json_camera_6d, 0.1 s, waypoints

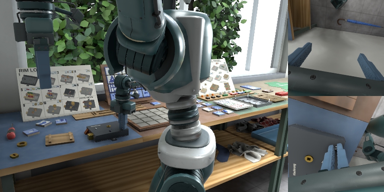R -97 141 1092, -2 97 25, 86 14 -48, 8. L -219 -40 513, -1 97 25, 43 23 -87, 110. Base. Camera 452, 2 -97 -25
{"right": {"position": [-0.097, 0.141, 1.092], "rotation": [0.504, -0.207, 0.839, 0.864, 0.142, -0.483], "gripper": 0.008}, "left": {"position": [-0.219, -0.040, 0.513], "rotation": [0.901, -0.102, 0.422, 0.434, 0.231, -0.871], "gripper": 0.110}, "base": [0.000, 0.000, 0.000]}

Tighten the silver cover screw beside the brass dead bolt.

{"right": {"position": [-0.097, 0.141, 1.093], "rotation": [0.519, -0.206, 0.830, 0.855, 0.146, -0.498], "gripper": 0.000}, "left": {"position": [-0.218, -0.039, 0.513], "rotation": [0.901, -0.102, 0.422, 0.434, 0.230, -0.871], "gripper": 0.110}, "base": [0.000, 0.000, 0.000]}
